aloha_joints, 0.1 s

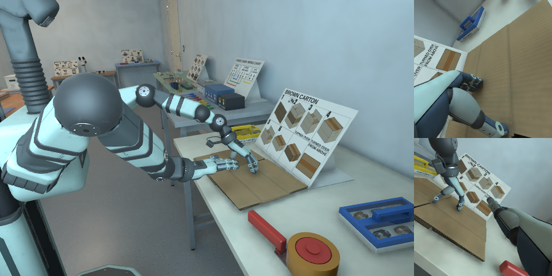R joints 143 42 14 137 -2 46 -34, 494 -174 876, 41 27 -87, 91 -1 42, 24, tips 48 87 62, 22 118 85, 4 129 86, -15 121 82. L joints 104 -5 38 48 12 -26 -50, 663 -40 803, 2 -2 -100, -69 73 -3, 81, tips 13 8 102, 18 -89 104, 3 -91 105, -11 -90 102. Torso joints 605. Base. Camera 277 -795 1282, 29 88 -38, 94 -33 -5
[1.815, -0.084, 0.660, 0.833, 0.209, -0.454, -0.877, 1.00, 0.013, 0.008, 0.102, 0.018, -0.089, 0.104, 0.003, -0.091, 0.105, -0.011, -0.090, 0.102, 2.494, 0.731, 0.250, 2.388, -0.037, 0.807, -0.598, 0.29, 0.048, 0.087, 0.062, 0.022, 0.118, 0.085, 0.004, 0.129, 0.086, -0.015, 0.121, 0.082, 0.605, 0.000, 0.000, 0.000]

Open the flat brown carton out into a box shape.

[1.791, -0.094, 0.651, 0.817, 0.217, -0.476, -0.876, 0.88, 0.017, 0.006, 0.103, 0.018, -0.089, 0.104, 0.004, -0.076, 0.107, -0.011, -0.090, 0.102, 2.489, 0.703, 0.260, 2.389, -0.015, 0.817, -0.564, 0.29, 0.046, 0.088, 0.062, 0.023, 0.120, 0.082, 0.004, 0.129, 0.086, -0.015, 0.121, 0.082, 0.605, 0.000, 0.000, 0.000]
